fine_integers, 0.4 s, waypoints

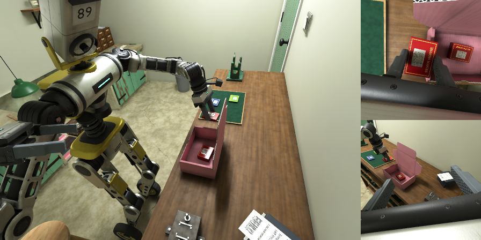R 257 -318 390, 80 55 -24, 60 -72 35, 110. L 495 145 128, 35 -7 -93, -19 -98 0, 50. Camera 595 -511 639, -27 73 -63, 96 28 -9
25687,-31785,38989,-20902,-11092,-18430,11000,49548,14516,12846,30404,-2911,5637,4962

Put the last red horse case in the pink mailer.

25681,-31782,38985,-20894,-11095,-18429,11000,49637,853,10190,30366,-2919,5669,3963
